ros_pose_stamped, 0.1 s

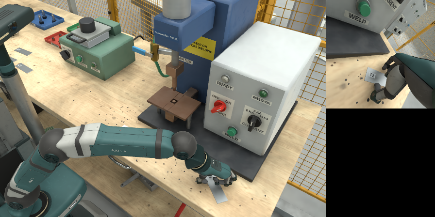R 614 379 896, -1 -1 -100, 84 55 -1, 30, tips 15 16 107, 16 78 107, 6 43 74. Camera 770 -100 1673, -44 59 -68, 80 60 -1
pose: {position: {x: 0.6137, y: 0.3791, z: 0.8963}, orientation: {x: -0.475, y: -0.880, z: 0.004, w: 0.001}}
gripper: {position: 0.0298}
thumb: {thumb_x: 0.0154, thumb_y: 0.0160, thumb_z: 0.1069}
index: {index_x: 0.0159, index_y: 0.0783, index_z: 0.1071}
middle: {middle_x: 0.0059, middle_y: 0.0433, middle_z: 0.0741}

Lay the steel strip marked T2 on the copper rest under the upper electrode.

pose: {position: {x: 0.6139, y: 0.3794, z: 0.8941}, orientation: {x: -0.475, y: -0.880, z: 0.004, w: 0.003}}
gripper: {position: 0.0227}
thumb: {thumb_x: 0.0164, thumb_y: 0.0205, thumb_z: 0.1068}
index: {index_x: 0.0159, index_y: 0.0735, index_z: 0.1080}
middle: {middle_x: 0.0059, middle_y: 0.0433, middle_z: 0.0742}
